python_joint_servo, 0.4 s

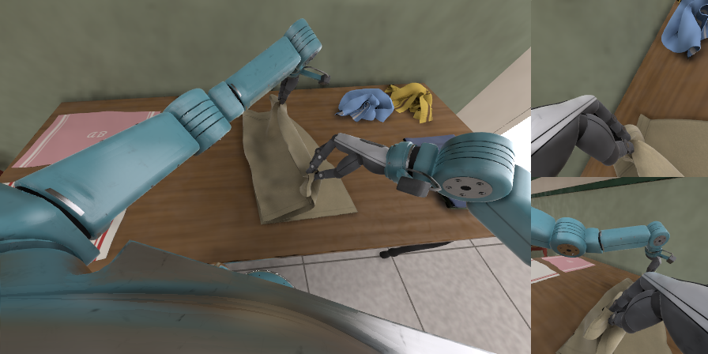R joints 53 46 -47 135 64 -59 50, 389 -31 973, -21 55 -81, 83 54 15, 0, tips 15 39 124, 22 51 126, 7 52 125. L joints 80 -3 -47 47 11 -84 37, 704 102 924, -3 22 -97, -99 -14 0, 0, tips 16 -29 124, 20 -42 123, 5 -41 122. Torso joints 253. Base. Head 15 58. Camera 156 18 1293, 51 14 -85, 26 -97 0
right.servo_j([0.924, 0.796, -0.827, 2.356, 1.115, -1.024, 0.874])
right.gripper.move(0.000)
right.move_thumb(0.015, 0.039, 0.124)
right.move_index(0.022, 0.051, 0.126)
right.move_middle(0.007, 0.052, 0.125)
left.servo_j([1.399, -0.053, -0.814, 0.818, 0.187, -1.466, 0.639])
left.gripper.move(0.000)
left.move_thumb(0.016, -0.029, 0.124)
left.move_index(0.020, -0.042, 0.123)
left.move_middle(0.005, -0.041, 0.122)
torso.move(0.253)
base.move(0.000, 0.000, 0.000)
head.move(0.262, 1.013)

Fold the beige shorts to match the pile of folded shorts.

right.servo_j([0.733, 0.984, -0.741, 2.248, 1.402, -0.738, 0.614])
right.move_thumb(0.021, 0.077, 0.103)
right.move_index(0.018, 0.023, 0.111)
right.move_middle(0.005, 0.040, 0.118)
left.servo_j([1.450, -0.105, -0.895, 0.675, 0.220, -1.414, 0.689])
left.move_thumb(0.020, -0.067, 0.107)
left.move_index(0.017, -0.023, 0.110)
left.move_middle(0.005, -0.034, 0.117)
